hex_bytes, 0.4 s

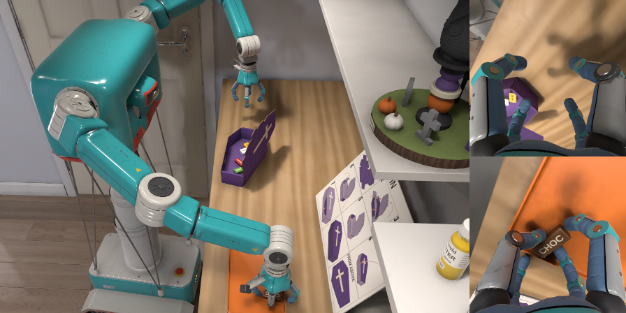R 103 980 571, 0 100 0, 23 0 97, 20, tips 0 -12 124, 35 0 123, 0 21 125, -45 0 123. L 55 879 1332, 1 100 0, 12 0 99, 70, tips 0 42 123, 41 0 124, 0 -42 123, -42 0 123. Base. Camera 998, 0 66 75, 100 -1 0

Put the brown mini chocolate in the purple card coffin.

80080779F800800800F6E8008207E8800800800800800800800800800800800800800800800714800800800800800800800800800800800800800800800
